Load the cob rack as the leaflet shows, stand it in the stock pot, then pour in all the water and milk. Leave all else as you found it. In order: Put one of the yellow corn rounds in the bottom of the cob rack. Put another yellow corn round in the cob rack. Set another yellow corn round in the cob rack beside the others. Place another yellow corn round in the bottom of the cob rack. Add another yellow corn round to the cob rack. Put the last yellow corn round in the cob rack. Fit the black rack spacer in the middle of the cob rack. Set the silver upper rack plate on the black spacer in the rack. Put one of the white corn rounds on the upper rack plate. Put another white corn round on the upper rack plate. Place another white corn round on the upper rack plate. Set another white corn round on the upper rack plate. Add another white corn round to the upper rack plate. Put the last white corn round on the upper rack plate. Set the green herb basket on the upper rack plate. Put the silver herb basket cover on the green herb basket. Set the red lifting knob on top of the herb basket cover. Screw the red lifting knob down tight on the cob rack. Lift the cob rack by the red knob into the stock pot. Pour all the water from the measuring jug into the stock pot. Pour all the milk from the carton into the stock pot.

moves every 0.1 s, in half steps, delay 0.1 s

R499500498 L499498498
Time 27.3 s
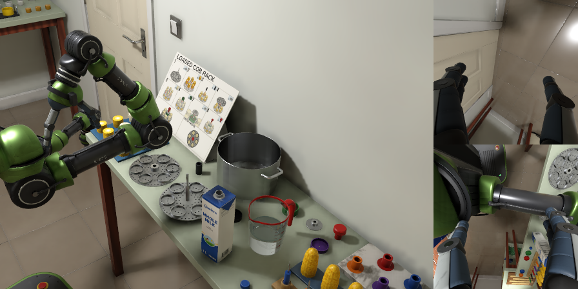C536 R407675504500600500569500572126t500425646i512574647m488574647e455694539 L361838713519588544436545438126t500575645i512426647m488426647e324775622

R499496498 L499496498
R499488498e499494503 L499488498e501486502
R497476497e499480503 L499476498e501474502
R497464497e499468503 L497462499e501460502
R497454497e499458503 L497450499e501452502
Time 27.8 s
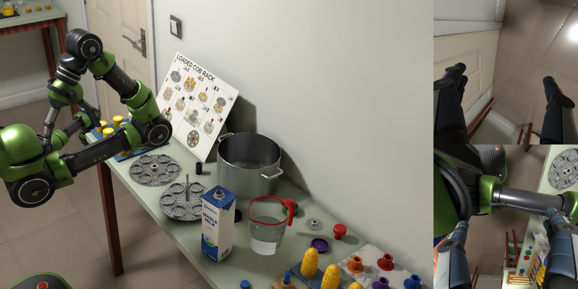C536 R407673504500600500569500572126t500425646i512574647m488574647e455692539 L361836713519588544436545438126t500575645i512426647m488426647e324774622

R499442498e499448503 L497440499e501448502
R499436498e498442501 L499436498e503446501
R499440498e498446501 L499440498e503446503
R499446498e499450503 L499444498e503446503
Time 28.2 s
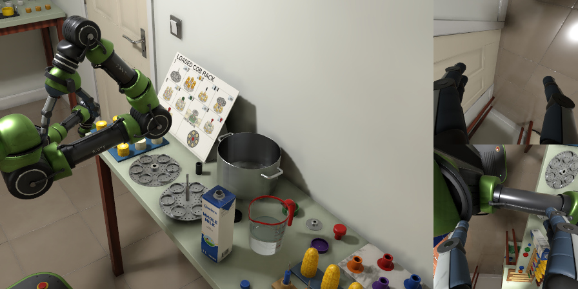C536 R407664504500600500569500572126t500425646i512574647m488574647e455683539 L361827713519588544436545438126t500575645i512426647m488426647e324766622

R499448498e499452503 L500446500e503446503
R499450498e499454503 L500448500e501446504
R497452497e499454503 L500450500e501446504
R497450497e499454503 L499448498e501446502
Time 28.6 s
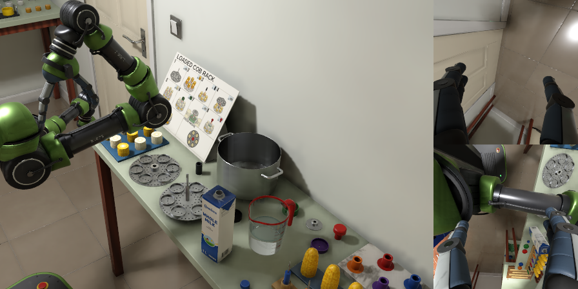C536 R407655504500600500569500572126t500425646i512574647m488574647e455674539 L361818713519588544436545438126t500575645i512426647m488426647e324757622

R497450497e501454502 L499448498e501446502
R499446498e499452503 L499446498e501446502
R499448498e501454502 L499448498e501446502
R499448498e499452503 L497446499e501446502
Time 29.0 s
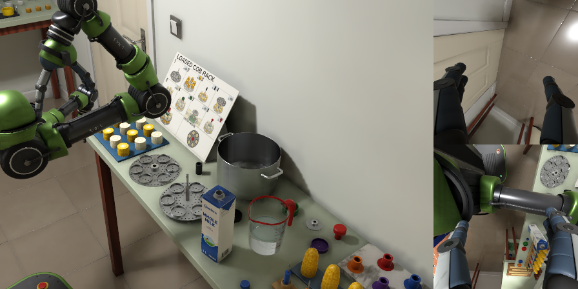C536 R407647504500600500569500572126t500425646i512574647m488574647e455665539 L361809713519588544436545438126t500575645i512426647m488426647e324749622

R499448496e499452503 L497446499e501446502
R497450497e499454503 L497448499e501446502
R497448497e499454503 L499448498e503446503
R497450499e499456503 L499450498e503446503
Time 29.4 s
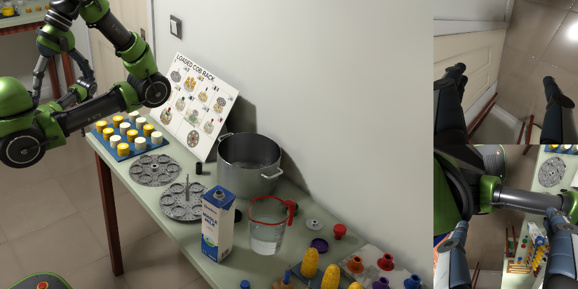C536 R407638504500600500569500572126t500425646i512574647m488574647e455656539 L361800713519588544436545438126t500575645i512426647m488426647e324740622

R499450498e499456503 L499448498e503446503
R499450498e501456502 L499448498e503446501
R499450498e501456502 L499448498e501446504
R499454496e501458502 L499452498e503446503
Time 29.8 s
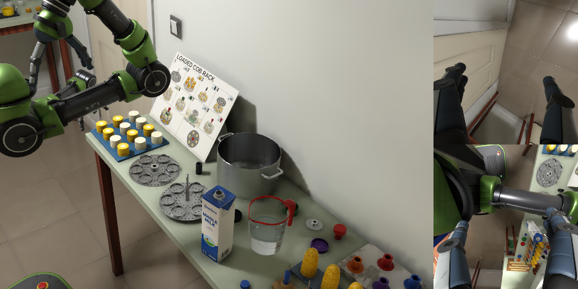C536 R407629504500600500569500572126t500425646i512574647m488574647e455648539 L361792713519588544436545438126t500575645i512426647m488426647e324731622

R499460496e501464504 L499458498e503446503
R497472497e501474504 L499470498e501454504
R497484499 L499482498
hold
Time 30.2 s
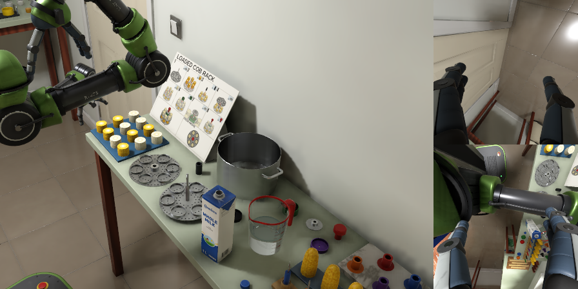C536 R407622504500600500569500572126t500425646i512574647m488574647e455640539 L361785713519588544436545438126t500575645i512426647m488426647e324723622

hold
hold
L497496499
R499498496
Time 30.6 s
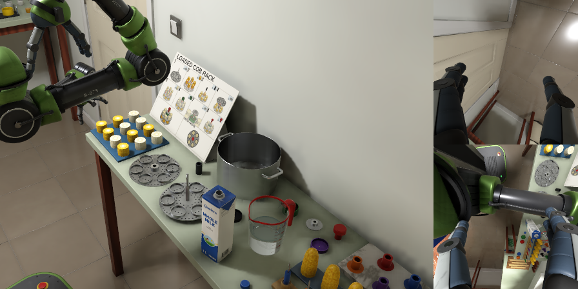C536 R407622504500600500569500572126t500425646i512574647m488574647e455640539 L361784713519588544436545438126t500575645i512426647m488426647e324722622

hold
R499494496 L499492498
R499484498e499490503 L499484498e503482503
R499472498e499476503 L499470498e503468503
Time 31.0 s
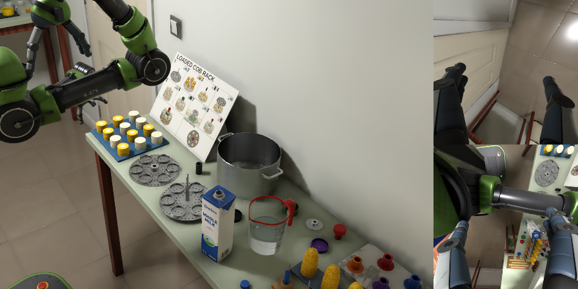C536 R407621504500600500569500572126t500425646i512574647m488574647e455640539 L361784713519588544436545438126t500575645i512426647m488426647e324722622

R497460497e499464503 L499458498e503454503
R497450497e499454503 L497448499e501448504
R497500497e501504504 L499498498e504480505
R499516498e499522503 Le503512503
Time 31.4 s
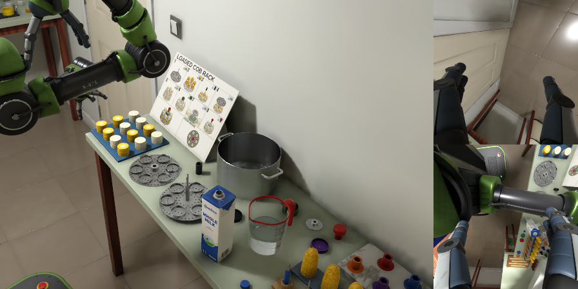C536 R407614504500600500569500572126t500425646i512574647m488574647e455634539 L361777713519588544436545438126t500575645i512426647m488426647e324716622

L499526496
hold
hold
R497500497501500502500 L497494497500502500500
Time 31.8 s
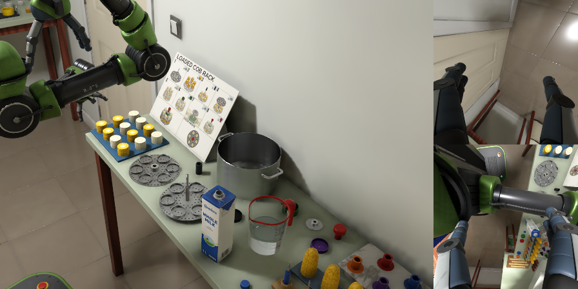C536 R407618504500600500569500572126t500425645i512574647m488574647e455636539 L362780713519588544435545438126t500575645i512426647m488426647e324718622

R499504504500494513500 L499476498501514497500
R503508516498490528500 L503454497503528497500
R507512529495484545500 L503426491507548496500
R507514536495480558500 L500410481508560498500
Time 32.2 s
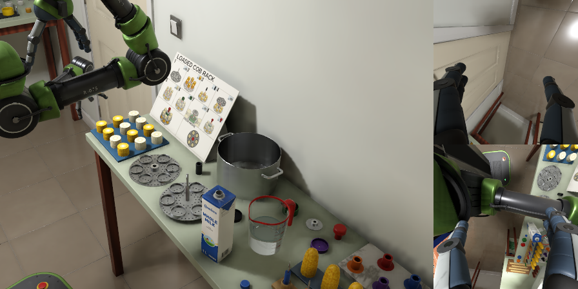C536 R407618506490600499566507575126t500425645i512574647m488574647e455640539 L362776713524587543430546445126t500575645i512426647m488426647e323719621

R505512536495480566500 L494402468508568500500
R502510535496480568500 L488404455509570501500
R499506532499484570500 L480410443509572503500
R499500532499488571500 L475418432510572505500
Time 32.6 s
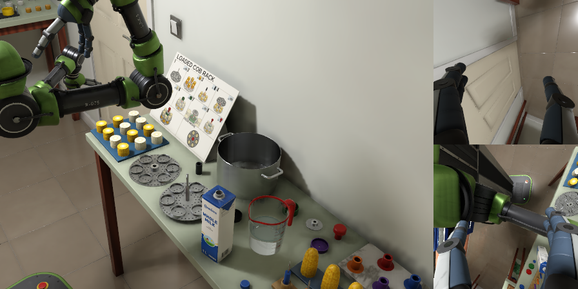C536 R408620512454589492549532581126t500425645i512574647m488574647e455658539 L361760707540585534415548478126t500575645i512426647m488426647e320724616

R501496529499492571500 L469430422509572510500
R504490528497494572500 L465442415510570514500
R508484527497496572500 L460454406510570518500
R511480528497500572500 L455462401510568520500
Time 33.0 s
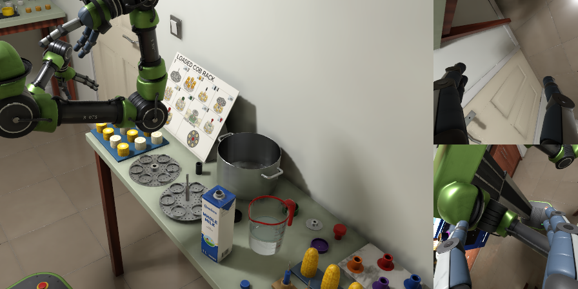C536 R407619518422562488527550582126t500425645i512574647m488574647e452677536 L357748694547586521412543518126t500575645i512426647m488426647e316729609

R513476529497504572500 L451474396509568522500
R518472530497508570500 L448484393510568524500
R525470532497510570500 L445496391508568527500
R533468534497512570500 L443504390509566529500
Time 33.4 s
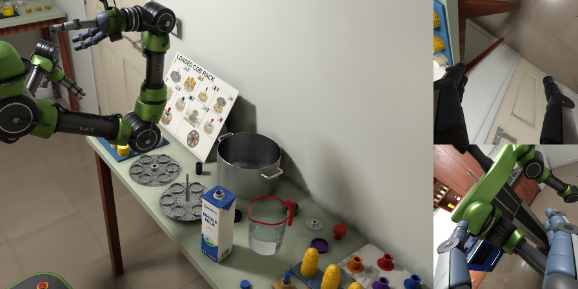C536 R409614523404524489505558581126t500425645i512574647m488574647e447693532 L348744676541591509422530554126t500575645i512426647m488426647e311735598

R541468538495516571500 L443516392509566531500
R548468540492518569500 L442526393510564532500
R555472542490520570500 L444538394508564533500
R562474544490522568500 L446548393508564533500
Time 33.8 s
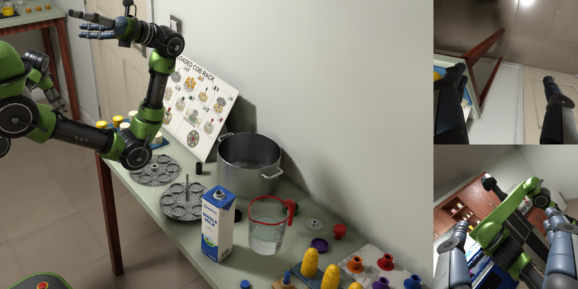C536 R417608530402483498488560579126t500425645i512574647m488574647e441705527 L339747658525597501444513582126t500575645i512426647m488426647e305740582

R569478548487526567500 L451560396508562533500
R576482550485528565500 L454570399508560531500
R585490551483530566500 L463566415506550525500
R589498552482530564500 L474556435503538518500
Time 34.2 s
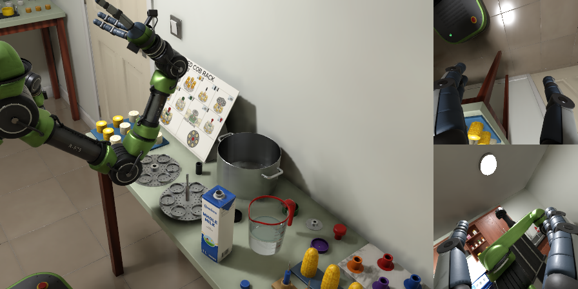C536 R429603539417446515476559577126t500425645i512574647m488574647e433715522 L330757640506600500476501597126t500575645i512426647m488426647e294742560

R594508554480532563500 L486534462
R599516557475532562500
R603528556473532561500 L499504496500502500500
R605538553470534559500
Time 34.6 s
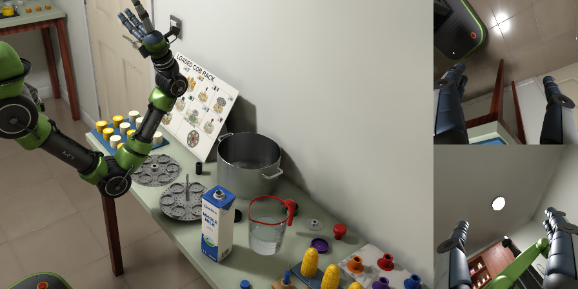C536 R447604549446424536468558575126t500425645i512574647m488574647e426723516 L328763634500600501489499599126t500575645i512426647m488426647e286740549

R603550550467534556500
R603560548465534555500
R600572546463532556500
R597582543462532554500
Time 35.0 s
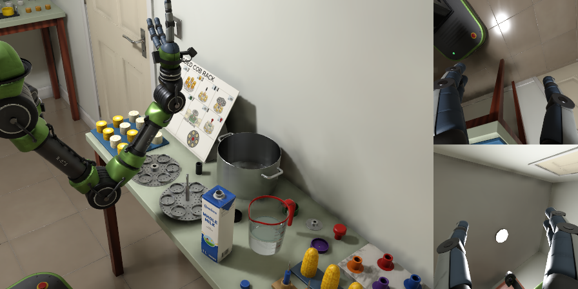C536 R466613558482421558463560570126t500425645i512574647m488574647e418729511 L328763634500600501489499599126t500575645i512426647m488426647e286740549

R592592541460530552500
R587600536457528549500
R578610530454526548500 L497500499
R572616524454524548500
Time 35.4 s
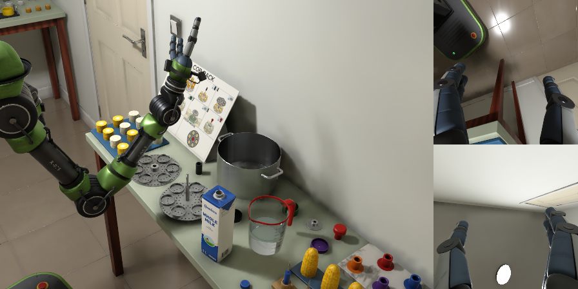C536 R483629566516437576455564562126t500425645i512574647m488574647e411734506 L328763634500600501489499599126t500575645i512426647m488426647e286740549

R562620516455522545500
R549618510456520541500
R537622505454516540500
R528628502449514539500
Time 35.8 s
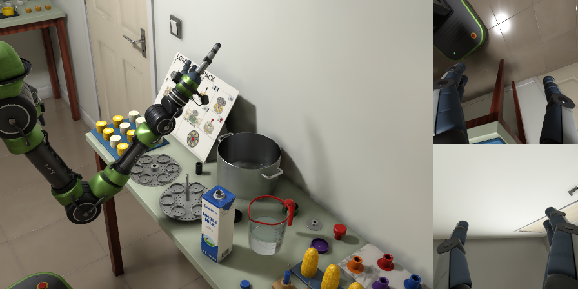C536 R494650569539466585446566552126t500425645i512574647m488574647e405737503 L328763634500600501489499599126t500575645i512426647m488426647e286740549

R518634497447512539500
R509638489447510539500
R498640482448508541500
R489640478448504541500
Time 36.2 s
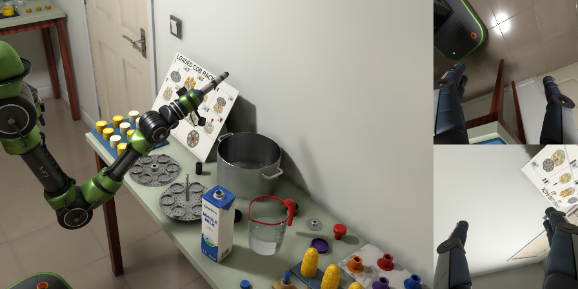C536 R498675569549503587433566535126t500425645i512574647m488574647e399739499 L328763634500600501489499599126t500575645i512426647m488426647e286740549

R477638474445502540500
R467634466445498540500
R454628460447496539500
R442622453447492539500
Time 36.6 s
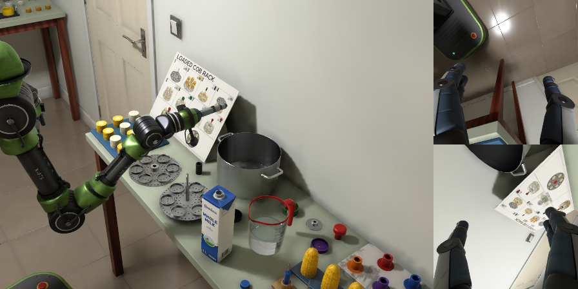C536 R494699564544541580419556517126t500425645i512574647m488574647e394740496 L328763634500600501489499599126t500575645i512426647m488426647e286740549

R431614448449490539500
R424606444449488539500
R416598440449486539500
R410592438449482539500
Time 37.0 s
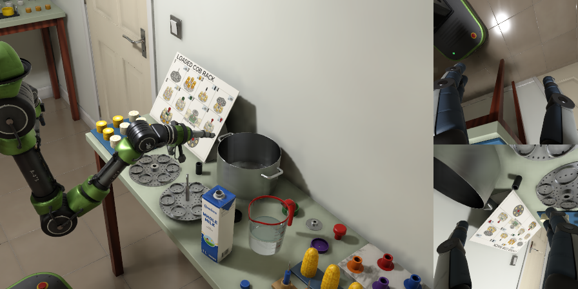C536 R483720555528571565408539497126t500425645i512574647m488574647e389741494 L328763634500600501489499599126t500575645i512426647m488426647e286740549

R404580433452480540500
R398570429454478540500
R406552435463480535500
R423538448469484528500
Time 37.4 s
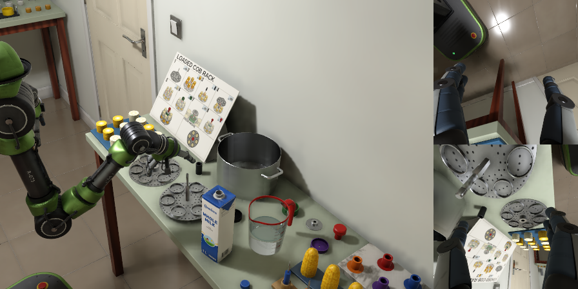C536 R466734543503590544403514479126t500425645i512574647m488574647e386742492 L328763634500600501489499599126t500575645i512426647m488426647e286740549

R450522467481490519500
R476510482
hold
hold
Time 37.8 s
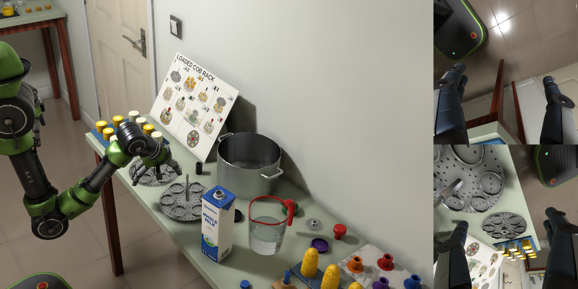C536 R457738537492594534404501472126t500425645i512574647m488574647e384742491 L328763634500600501489499599126t500575645i512426647m488426647e286740549

hold
hold
hold
L497498499
R497498499
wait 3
B501498500
B502495500
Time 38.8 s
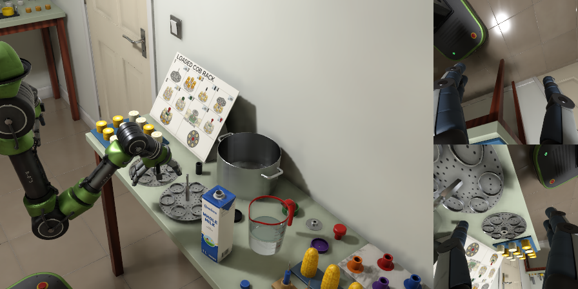C536 R457738537491594534404501472126t500425645i512574647m488574647e384742491 L327763634500600501489499599126t500575645i512426647m488426647e286740549

B502493500
B502493500
B502495500
hold
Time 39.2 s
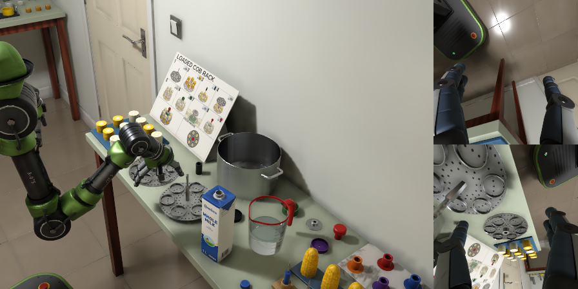C536 R460738536491594534404501472126t500425645i512574647m488574647e386742490 L330763633500600501489499599126t500575645i512426647m488426647e288740548

L496500499 B500499500
hold
hold
B500499500
